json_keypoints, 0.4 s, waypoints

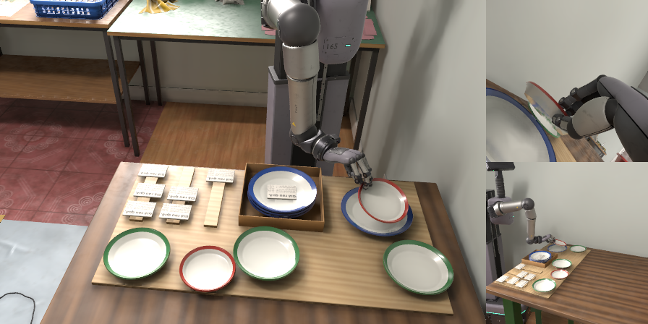R 486 -30 95, 62 39 -68, 57 36 74, 0, tips 13 31 103, 19 43 105, 4 41 105, -8 35 48. Base. Camera 1228 -450 796, -77 13 -62, 16 99 1
{"arm": {"points": [410.6, -76.6, 175.9, 479.8, -33.2, 87.5, 491.3, -26.0, 102.2], "thumb": [12.8, 31.0, 102.9], "index": [19.0, 42.5, 104.7], "middle": [3.7, 41.3, 104.7], "ring": [-8.2, 34.9, 47.6]}, "base": [0.0, 0.0, 0.000]}

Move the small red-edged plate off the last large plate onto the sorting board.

{"arm": {"points": [445.1, -89.4, 182.2, 524.6, -69.9, 93.9, 537.7, -66.9, 108.7], "thumb": [14.1, 43.7, 98.5], "index": [17.5, 34.9, 101.6], "middle": [4.1, 33.2, 99.6], "ring": [-8.2, 35.6, 46.8]}}
